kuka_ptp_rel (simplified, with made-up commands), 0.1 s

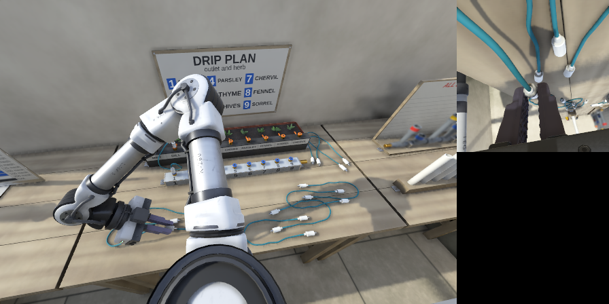R joints 5 112 -111 127 -60 101 -152, 458 139 58, -8 -72 -68, 99 -12 1, 12. Torso joints 583. Base. Head -9 46. Camera 249 -12 575, 68 -11 -72, -15 -99 0

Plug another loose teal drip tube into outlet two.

PTP_REL {A1 7.55, A2 1.21, A3 4.69, A4 1.17, A5 -1.11, A6 -3.11, A7 -1.72}
GRIP(0.5)
